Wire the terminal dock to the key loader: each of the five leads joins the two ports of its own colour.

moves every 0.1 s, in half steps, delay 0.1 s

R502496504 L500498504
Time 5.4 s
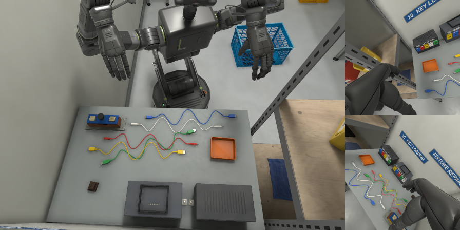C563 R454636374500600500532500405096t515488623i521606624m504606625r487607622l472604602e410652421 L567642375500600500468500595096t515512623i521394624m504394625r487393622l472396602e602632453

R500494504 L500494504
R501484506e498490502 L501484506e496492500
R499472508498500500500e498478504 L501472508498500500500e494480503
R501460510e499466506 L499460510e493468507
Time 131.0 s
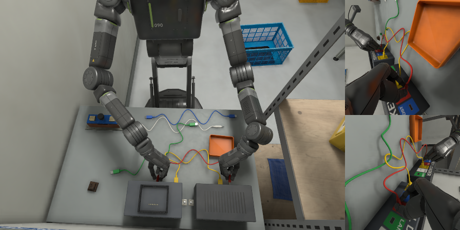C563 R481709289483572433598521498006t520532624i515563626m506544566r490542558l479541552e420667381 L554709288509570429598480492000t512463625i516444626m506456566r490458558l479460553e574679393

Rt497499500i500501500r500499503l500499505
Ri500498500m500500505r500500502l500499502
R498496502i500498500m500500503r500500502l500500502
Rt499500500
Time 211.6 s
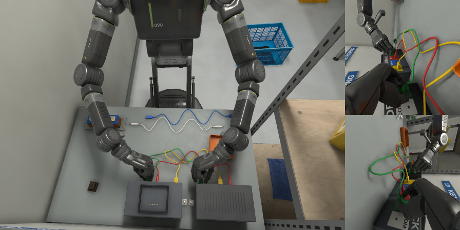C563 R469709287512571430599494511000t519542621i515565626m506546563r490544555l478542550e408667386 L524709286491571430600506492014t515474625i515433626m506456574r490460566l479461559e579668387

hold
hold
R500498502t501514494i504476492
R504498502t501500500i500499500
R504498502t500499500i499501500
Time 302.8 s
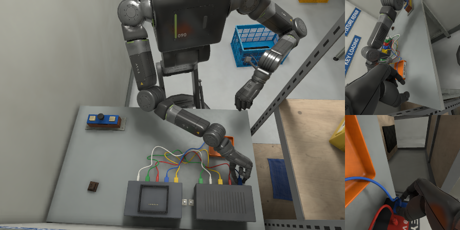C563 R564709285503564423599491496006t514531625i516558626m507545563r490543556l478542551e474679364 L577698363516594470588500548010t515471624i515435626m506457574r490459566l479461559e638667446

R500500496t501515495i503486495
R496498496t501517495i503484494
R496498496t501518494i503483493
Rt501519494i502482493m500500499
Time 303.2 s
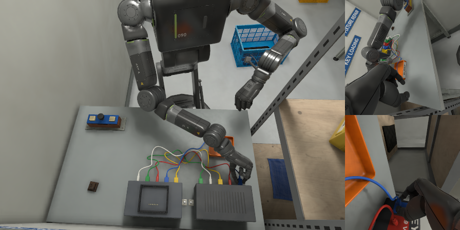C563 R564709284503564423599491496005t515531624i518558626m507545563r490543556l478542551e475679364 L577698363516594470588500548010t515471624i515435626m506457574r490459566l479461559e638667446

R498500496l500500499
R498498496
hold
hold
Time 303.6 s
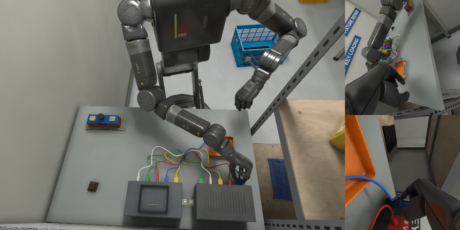C563 R564709284503564423599491496005t514531624i517558626m507545562r490543556l478542551e475679364 L577698363516594470588500548010t515471624i515435626m506457574r490459566l479461559e638667446

R498498500
R496498504
R497500506
R499500508t501513496i501487495
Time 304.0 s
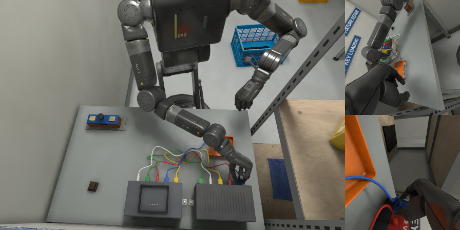C563 R564709285503564423600491496005t513531624i517558626m507545562r490543556l478542550e474680365 L577698363516594470588500548010t515471624i515435626m506457574r490459566l479461559e638667446

Rt502509498i500491497
R499498506t503510498
Rt504512497i502489496
Rt504515496i502487495
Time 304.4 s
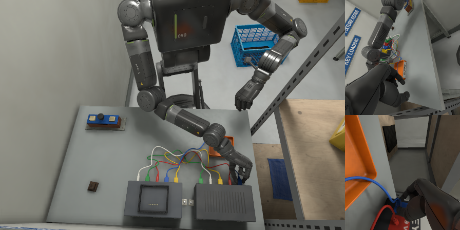C563 R564709285503564423600491496005t512531625i516558626m507545562r490543556l478542550e474680365 L577698363516594470588500548010t515471624i515435626m506457574r490459566l479461559e638667446

Rt504516495i502485494
R498498504500500496500t504519494i503483493
R498496504501500492500i503483493
R496496502501500486500t504519494
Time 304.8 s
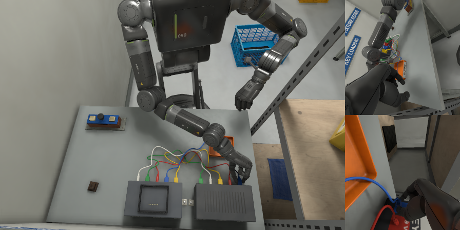C563 R564710285504564423599489496005t513531625i516557625m507545562r490543556l478542550e474680365 L577698363516594470588500548010t515471624i515435626m506457574r490459566l479461559e638667446

R496496500500500482500t504516495i503485494
R496498500498500482500t504511497i502490497
R498496498499500486500t503510498i501492498
Rm500500501l501500501
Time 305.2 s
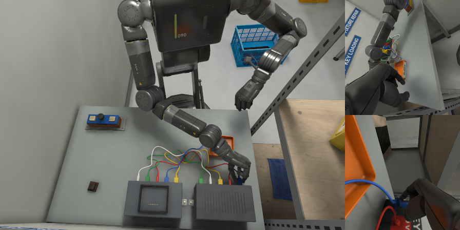C563 R564709285511563423598478496005t514531625i516558626m507545562r490543556l478542550e472682367 L577698363516594470588500548010t515471624i515435626m506457574r490459566l479461559e638667446

Ri501491497
hold
hold
hold
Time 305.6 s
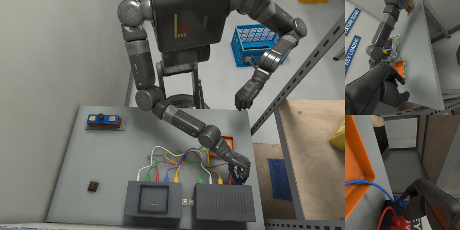C563 R564709285511562423597477496005t515531625i516558626m507545563r490543556l478542551e472682367 L577698363516594470588500548010t515471624i515435626m506457574r490459566l479461559e638667446

hold
R496500498
hold
hold
R498498498t500511497i501490497
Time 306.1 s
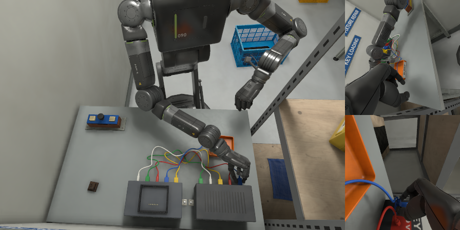C563 R564709285511562423597477496005t515531625i516558626m507545563r490543556l478542551e472682367 L577698363516594470588500548010t515471624i515435626m506457574r490459566l479461559e638667446

Rt500510497i501491497
Ri502490497
Rt501511497i502489496
Rt502513496i502487495
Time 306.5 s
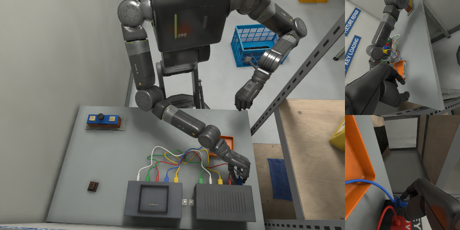C563 R564709285511562423597478496005t514531625i516558626m507545563r490543556l478542551e472682367 L577698363516594470588500548010t515471624i515435626m506457574r490459566l479461559e638667446

R498498498500500502500t501511497i501489496
R498498496500500504500t502513496i502488496
R500498496501500506500t502515495i502486495
Rt502517495i502485495
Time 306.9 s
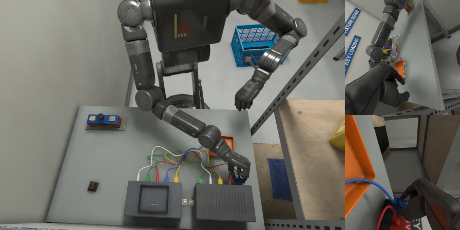C563 R564709285510563423598479496005t514531625i516558626m507545563r490543556l478542551e472682366 L577698363516594470588500548010t515471624i515435626m506457574r490459566l479461559e638667446

R498500496t502518494i503483493m500500499
R497500494t502519494i503482493
hold
R498500496500500498500
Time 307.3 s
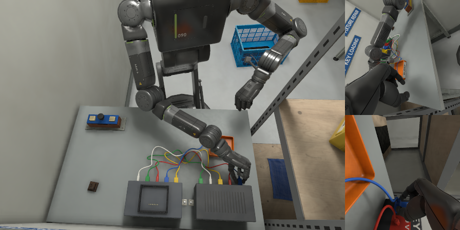C563 R564709284509563423598480496005t514531624i516557625m507545562r490543556l478542551e472681366 L577698363516594470588500548010t515471624i515435626m506457574r490459566l479461559e638667446

hold
hold
R497500494500500498500t503523492i504479491m500500501
R495500494500500496500t505535484i507468482
R495500492t506541479i508462477
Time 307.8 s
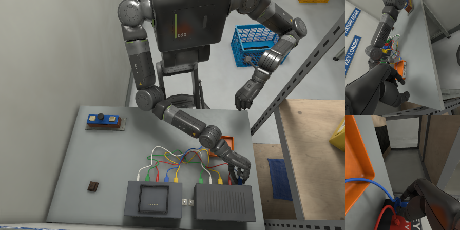C563 R564709284510563423598479496004t514531624i516557625m507545563r490543556l478542551e472682366 L577698363516594470588500548010t515471624i515435626m506457574r490459566l479461559e638667446

R495500490500500496500
R495500486500500496500i508462476
R494500483
R494502481
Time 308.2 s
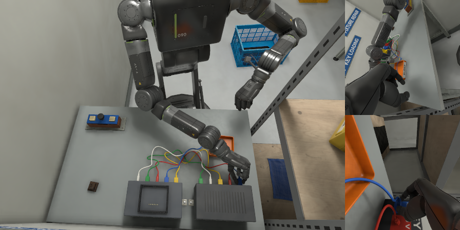C563 R564709284512563423597477496003t514533624i517557625m507545563r490543556l478542551e471681366 L577698363516594470588500548010t515471624i515435626m506457574r490459566l479461559e638667446

R494502479
hold
hold
R496502484
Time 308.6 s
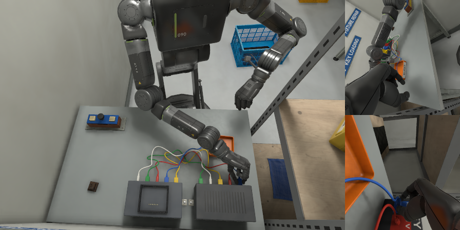C563 R564709284512563423597477496003t514533624i517557625m507545563r490543556l478542551e472681365 L577698364516594470587500548010t515471624i515435626m506457574r490459566l479461559e638667446

R497502488
R497500490
hold
hold
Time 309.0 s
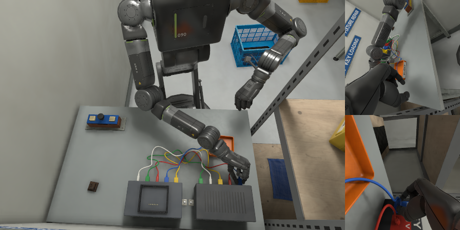C563 R564709284512563423597477496003t514533624i517557625m507545563r490543556l478542551e471682366 L577698363516594470588500548010t515471624i515435626m506457574r490459566l479461559e638667445

R497500488498500500500
hold
R497500490
R497500494
R498500496
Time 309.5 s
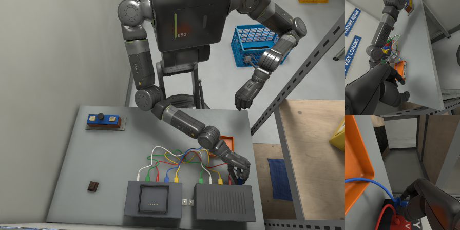C563 R564709284512562423597477496003t514533624i517557625m507545563r490543556l478542551e471682366 L577698363516594470588500548010t515471624i515435626m506457574r490459566l479461559e638667446

R500500498
R500500500
hold
hold
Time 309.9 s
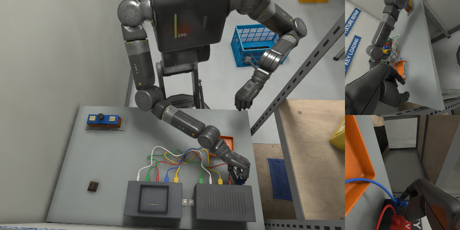C563 R564709284511562422597477496003t513533624i517557625m507545563r490543556l478542551e471682367 L577698363516594470588500548010t515471624i515435626m506457574r490459566l479461559e638667446

R498500496
R497500492
R497500486
R496500482t508540479m500500499
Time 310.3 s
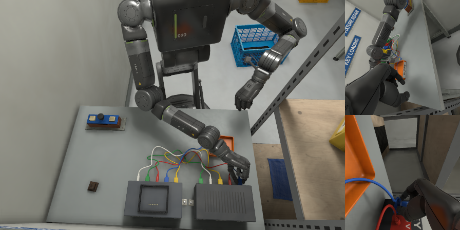C563 R564709284512562423597477496003t513533624i517557625m507545563r490543556l478542551e472682366 L577698363516594470588500548010t515471624i515435626m506457574r490459566l479461559e638667446

R496502478
R495502474
R495504472
R495504470
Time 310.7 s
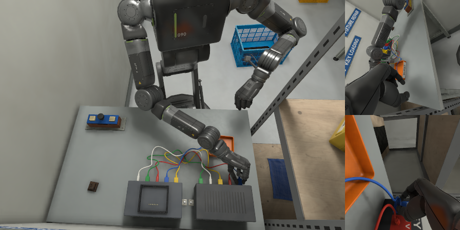C563 R564709284512562423597477497003t514533624i517557625m507545562r490543556l478542551e472681365 L577698364517594470587500548010t515471624i515435626m506457574r490459566l479461559e638667446

R495504470
R495504472
R496504482
R497502492
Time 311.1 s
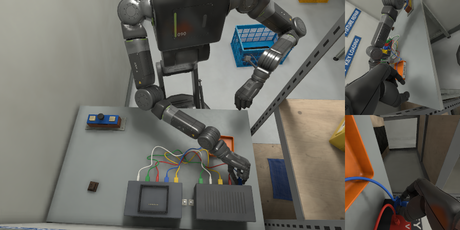C563 R564709284512562423597477496003t515532624i517557625m507545562r490543556l478542551e472681365 L577698364516594470587500548010t515471624i515435626m506457574r490459566l479461559e638667445

R497502492
hold
R497500490
hold
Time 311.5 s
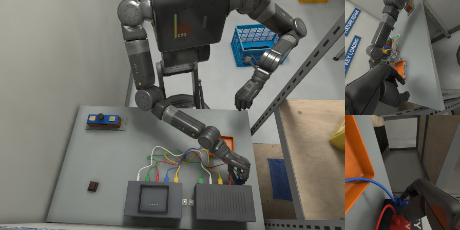C563 R564709284511562423597477496003t514532624i517557625m507545562r490543556l478542551e472682366 L577698363516594470588500548010t515471624i515435626m506457574r490459566l479461559e638667445

hold
R497502486
R496504482
R496504476t507541478i508461475
R495506472
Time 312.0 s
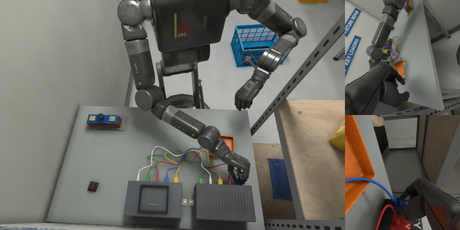C563 R564709284512562423597477496003t514532624i517557625m507545562r490543556l478542551e472681366 L577698364517594470588500548010t515471624i515435626m506457574r490459566l479461559e638667446

R495506470
R495508466
R493506469
R493506471
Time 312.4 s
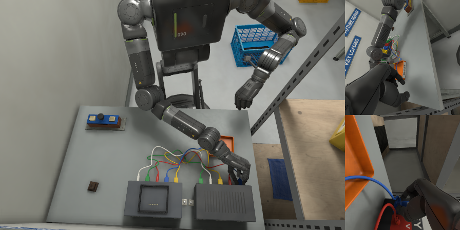C563 R564709283512562423597477496003t514533624i517558625m507545562r490543556l478542551e472680364 L577698364517594470587500548010t515471624i515435626m506457574r490459566l479461559e638667445

R493508473
hold
hold
R496506476
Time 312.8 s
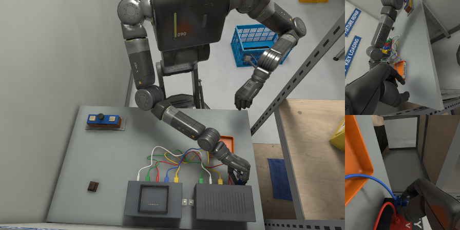C563 R564709282512562423597477497003t514533623i517558625m507545562r490543556l478542551e472680364 L577698364516594470588500548010t515471624i515435626m506457574r490459566l479461559e638667445

R496506484
R497504492
R498502496
R498500500
hold
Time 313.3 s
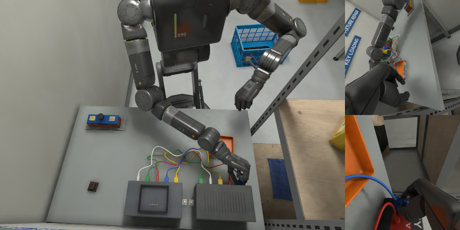C563 R564709283511562423597477496003t513534623i516558625m507545562r490543556l478542551e472681365 L577698363516594470588500548010t515471624i515435626m506457574r490459566l479461559e638667445

hold
hold
R497500492
R497500488
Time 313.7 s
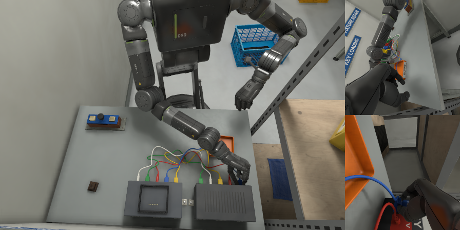C563 R564709283512562423597477496003t513534623i516558625m507545562r490543556l478542551e472681365 L577698363516594470588500548010t515471624i515435626m506457574r490459566l479461559e638667446

R496502482
R496504478
R495504474
R493506471
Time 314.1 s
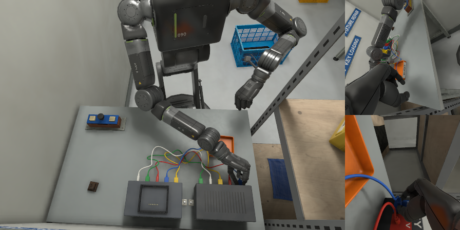C563 R564709282512562423597477497003t514533623i516558625m507545562r490543556l478542551e472680364 L577698364517594470587500548010t515471624i515435626m506457574r490459566l479461559e638667446

hold
R493506475
R496504484
R497502494
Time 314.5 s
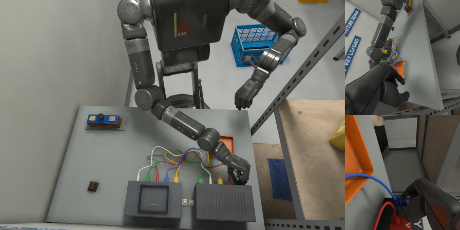C563 R564709282512562423597477497003t514534623i516558625m507545562r490543556l478542551e472680364 L577698364516594470587500548010t515471624i515435626m506457574r490459566l479461559e638667445

R498500500
R498498504
R498498504
hold
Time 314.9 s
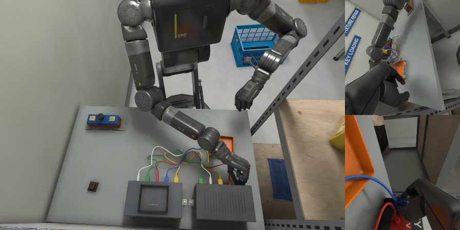C563 R564709283511562423597477496003t513534623i516558625m507545562r490543556l478542551e472681366 L577698362516594470588500548010t515471624i515435626m506457574r490459566l479461559e638667445

hold
Rt508537482i508462478l500500499
Rt506530487i506468484r500501499l500501499
R500498504t505523492i504476489m499501499r500501498
R501498506t505520494i503479492
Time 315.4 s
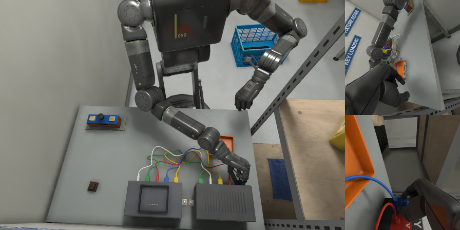C563 R564709283512562422597477496004t512533624i516558626m507545562r490544555l478542550e472681366 L577698363516594470588500548010t515471624i515435626m506457574r490459566l479461559e638667446

Rr500500499
Rt506525490i505475489m500500501r500500501
Rt507530488i506472486l501499501
Rt508533485i507468483
Rt506529488i505472486
R500498504t503511497i502489497l500501500
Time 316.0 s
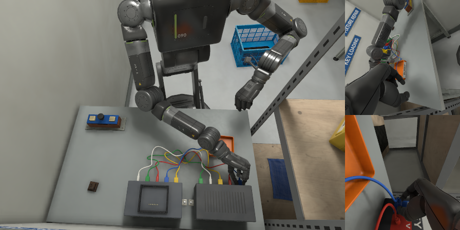C563 R564709283511562422597477496004t512533624i516558626m506546562r490544556l478542551e472682366 L577698363516594470588500548010t515471624i515435626m506457574r490459566l479461559e638667446

Rt500499500i500501500
Rt500499500i499502500m500500499l500501499
Rt500498500i499502500
R500496502t500499500i499502500
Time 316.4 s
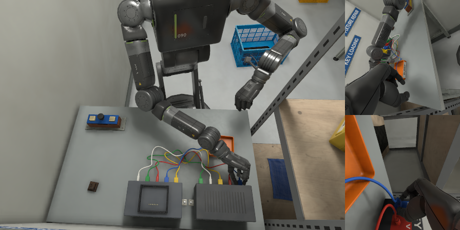C563 R564709283512562422597477496008t511530624i516560626m506546562r490544556l478543550e472682366 L577698363516594470588500548010t515471624i515435626m506457574r490459566l479461559e638667446

Rt501496500i499506500m500500502r500499501l500499501
R498494504t503495500i499506500m500499504r500500503l500499503
R499496508t504496499m500498508r500499504l500498504
R497496506t503500500m500498508r500498507l501498506
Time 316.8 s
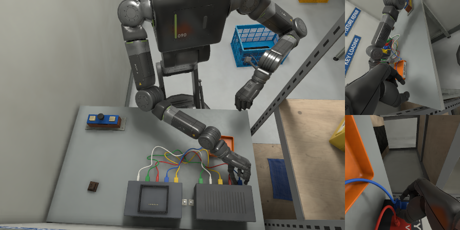C563 R565709284512562423597477496015t514525624i515566626m506544566r490543558l477541553e472682366 L577698363516594470587500548010t515471624i515435626m506457574r490459566l479461559e638667446

Rt501502500i500500499m500500505r500498504l501499503
Rm500501504r500500503l501498503
Rm500500502r500500502l501499503
Rt500501500m500500502
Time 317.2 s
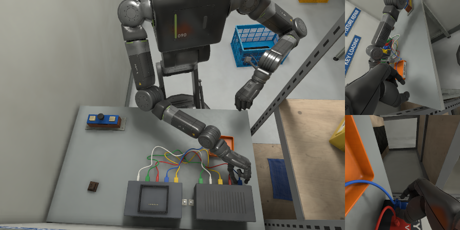C563 R564709284512562423597477496013t515527624i515566625m507544572r490542563l478539557e472682366 L577698363516594470588500548010t515471624i515435626m506457574r490459566l479461559e638667446

Rm500500502
Rr500499501l500500501
R496498500
R496498498r500499501
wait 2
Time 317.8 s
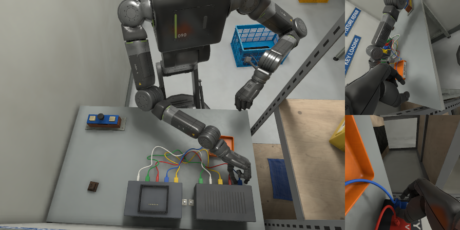C563 R564709284512562422597477496013t515527624i515566625m507544574r490540565l478539559e472682366 L577698363516594470588500548010t515471624i515435626m506457574r490459566l479461559e638667446

hold
R499480512
R499462528
R499452552
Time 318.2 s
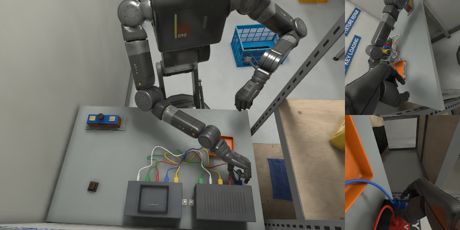C563 R564706286512562423597477496013t515527624i515566625m507544574r490540566l478539559e471683367 L577698363516594470588500548010t515471624i515435626m506457574r490459566l479461559e638667446

R495456571
R488458580
R480458576
R477462565
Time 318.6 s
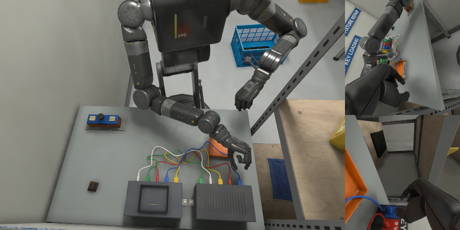C563 R563698300512562422597477496013t515527624i515566625m507544574r490540566l478539559e467688373 L577698363516594470588500548010t515471624i515435626m506457574r490459566l479461559e638667446

R477468553
R485482530
R493492513
hold
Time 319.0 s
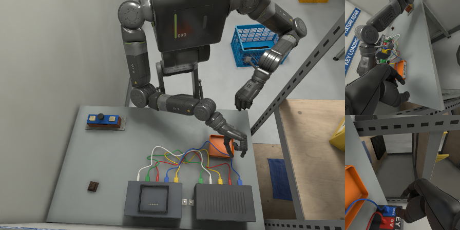C563 R560694307512562422597477496013t515527624i515566625m507544574r490540566l478539559e464691376 L577698363516594470588500548010t515471624i515435626m506457574r490459566l479461559e638667446

hold
hold
hold
hold
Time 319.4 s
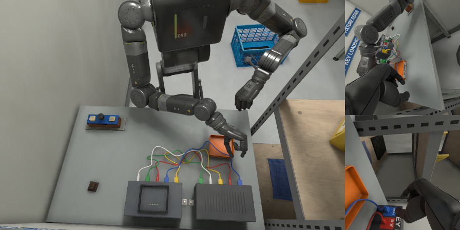C563 R560694307512562422597477496013t515527624i515566625m507544574r490540566l478539559e464690376 L577698363516594470588500548010t515471624i515435626m506457574r490459566l479461559e638667446

hold
hold
hold
hold
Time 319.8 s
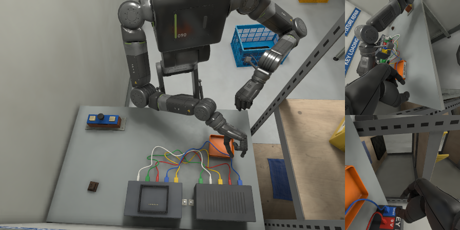C563 R560694307512562422597477496013t515527624i515566625m507544574r490540566l478539559e464690376 L577698363516594470588500548010t515471624i515435626m506457574r490459566l479461559e638667446

done
